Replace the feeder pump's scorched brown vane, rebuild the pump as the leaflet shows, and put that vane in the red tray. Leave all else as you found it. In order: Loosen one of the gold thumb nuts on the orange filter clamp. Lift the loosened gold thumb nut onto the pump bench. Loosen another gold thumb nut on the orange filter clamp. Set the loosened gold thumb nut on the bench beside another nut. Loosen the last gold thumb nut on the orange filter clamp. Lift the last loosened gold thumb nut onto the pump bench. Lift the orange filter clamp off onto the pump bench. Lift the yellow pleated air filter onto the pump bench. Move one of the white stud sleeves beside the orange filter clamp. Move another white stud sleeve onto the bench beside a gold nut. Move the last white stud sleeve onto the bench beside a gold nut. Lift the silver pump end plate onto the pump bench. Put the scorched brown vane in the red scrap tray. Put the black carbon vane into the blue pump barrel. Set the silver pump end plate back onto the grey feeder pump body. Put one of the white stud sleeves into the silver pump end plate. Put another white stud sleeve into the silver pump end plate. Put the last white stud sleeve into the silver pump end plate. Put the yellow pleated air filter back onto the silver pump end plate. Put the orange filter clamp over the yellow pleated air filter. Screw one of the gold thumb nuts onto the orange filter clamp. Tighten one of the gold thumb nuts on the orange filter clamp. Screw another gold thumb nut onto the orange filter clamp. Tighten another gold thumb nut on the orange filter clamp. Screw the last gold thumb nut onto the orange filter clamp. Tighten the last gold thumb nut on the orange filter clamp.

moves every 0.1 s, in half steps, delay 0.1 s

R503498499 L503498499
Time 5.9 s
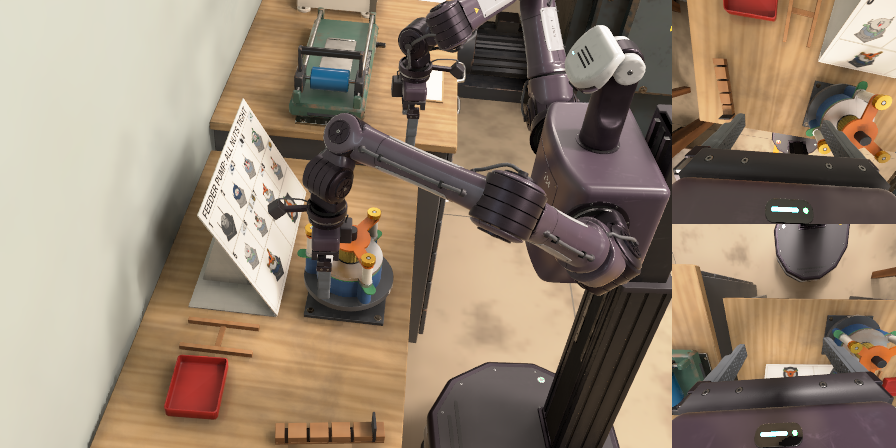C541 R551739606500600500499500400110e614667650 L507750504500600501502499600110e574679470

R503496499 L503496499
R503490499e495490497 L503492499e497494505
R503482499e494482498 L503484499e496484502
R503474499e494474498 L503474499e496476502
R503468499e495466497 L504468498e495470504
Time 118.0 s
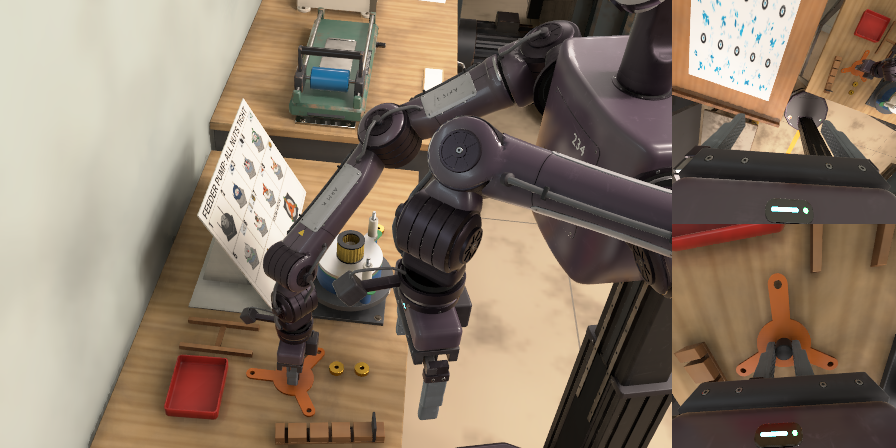C541 R494806488500600500512500599022e535692532 L533676391500600501486499599110e604604365

R503500502500500500540
R503500502500500500540
R503500502500500500540
R503500502500500500540
R502498504500500500531
R502498504
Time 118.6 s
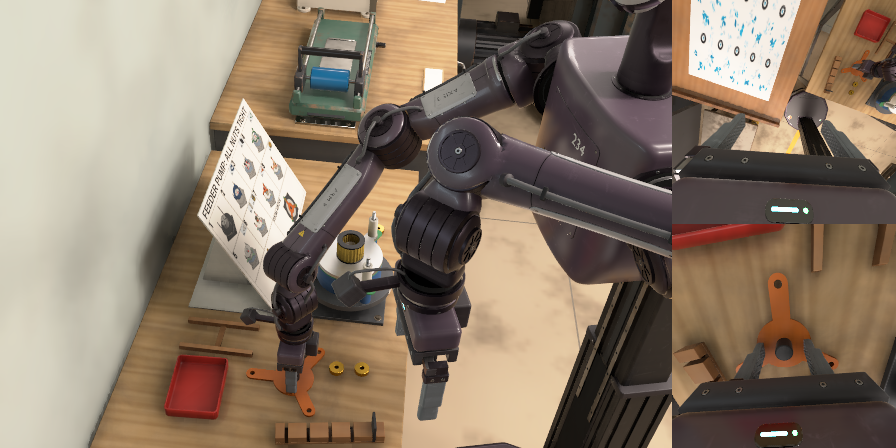C541 R494806487500600500511500599062e535692531 L533676391500600501486499599110e603604365

hold
hold
R502494501
R502480501
R502462504
R506438509
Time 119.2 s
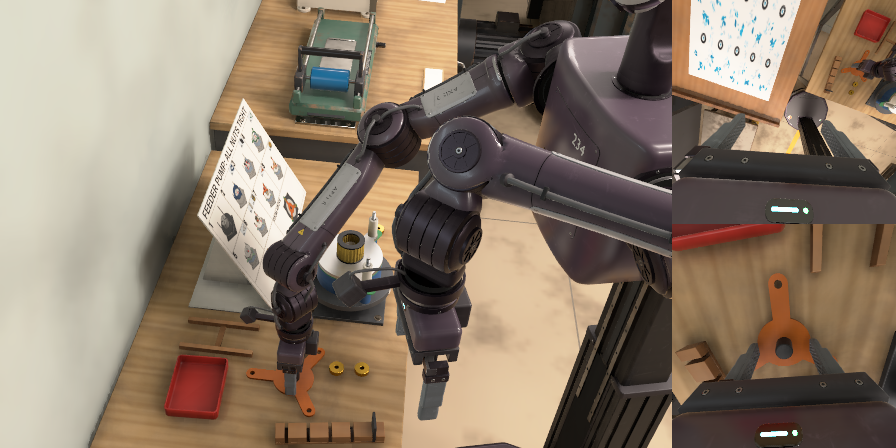C541 R494804488500600500512500599072e534691533 L533676391500600501486499599110e604604365

R509418516
R514412529
R522414543
R528422559
R532432567
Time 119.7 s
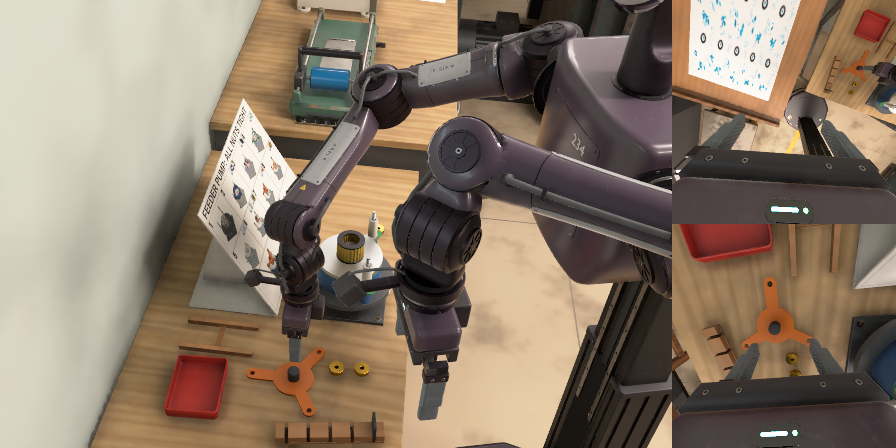C541 R497784493499600500512500599072e532681550 L533676391500600501486499599110e604604365

R535440574
R536448579
R540456584
R542462585
R541468587
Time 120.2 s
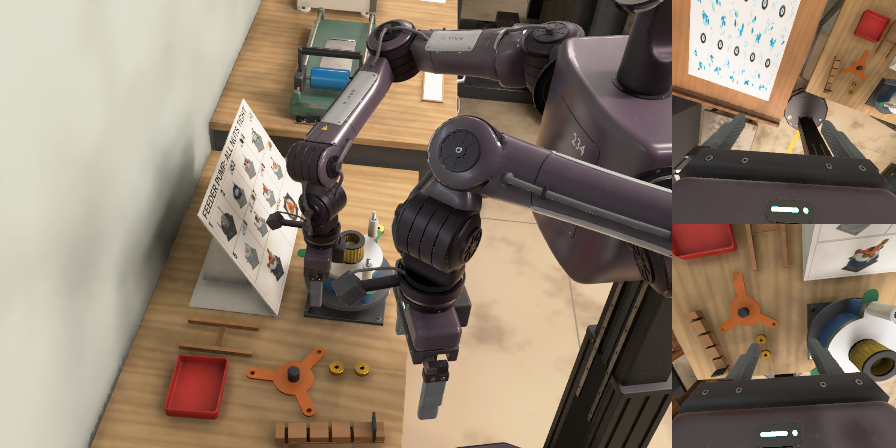C541 R506768514499600500512500599072e540672575 L533676391500600501486499599110e603604365

R541476587
R542484588
R542494588
R537508575
R527522557
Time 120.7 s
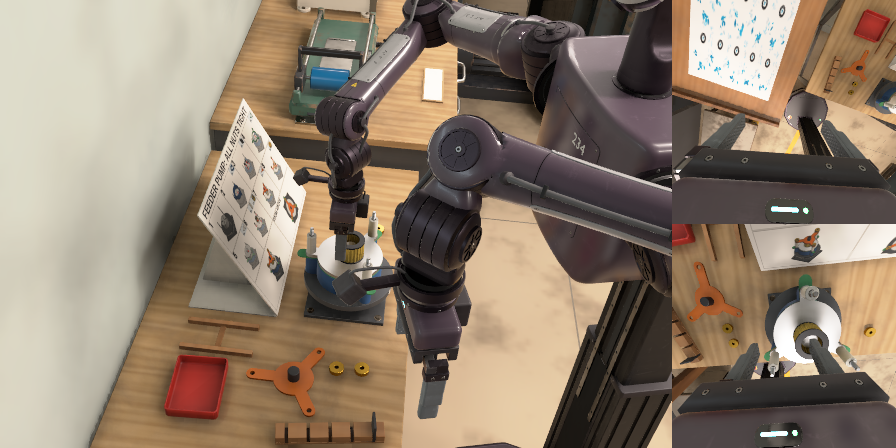C541 R517762538499600500511500599072e557665594 L533676391500600501486499599110e603604365

R515534532
R507542512
R502538501
R501528498
R503514499
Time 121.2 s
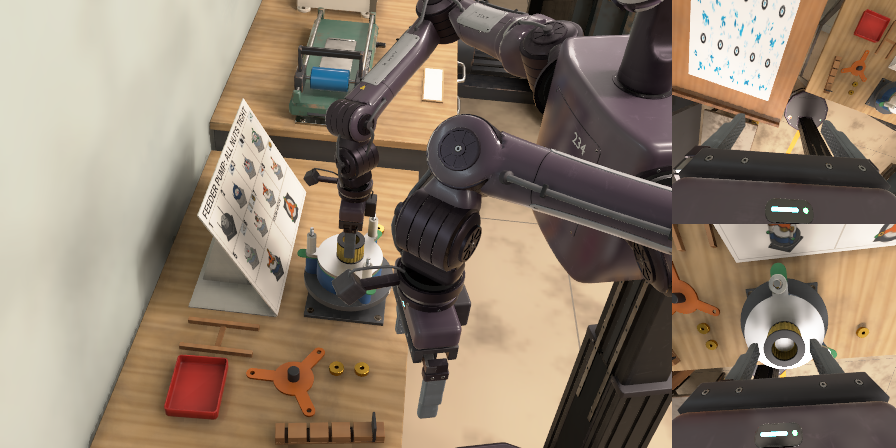C541 R521771547500600500512500599072e562666597 L533676391500600501486499599110e603604365

hold
hold
R503498499
hold
hold
